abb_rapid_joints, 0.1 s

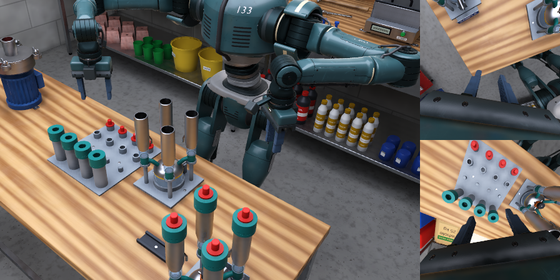R joints 87 50 -84 101 -91 94 11, 469 -232 288, 0 0 -100, -64 77 0, 67. L joints 109 77 -104 124 -84 91 -172, 357 322 306, 0 0 -100, -62 -79 0, 38. Torso joints 473. Base. Camera 1140 658 949, -65 -45 -61, -59 81 4
T_ROB_R: MoveAbsJ [87.1,49.6,-83.8,100.6,-90.9,94.4,11.4], vmax, fine, tool0;
T_ROB_R: g_MoveTo 66.9;
T_ROB_L: MoveAbsJ [108.9,76.9,-104.3,124.0,-84.2,91.1,-171.5], vmax, fine, tool0;
T_ROB_L: g_MoveTo 37.9;
Set_torso [473.3];
Set_base [0.0,0.0,0.0];

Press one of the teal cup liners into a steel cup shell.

T_ROB_R: MoveAbsJ [85.0,52.7,-84.2,95.5,-93.0,91.9,2.0], vmax, fine, tool0;
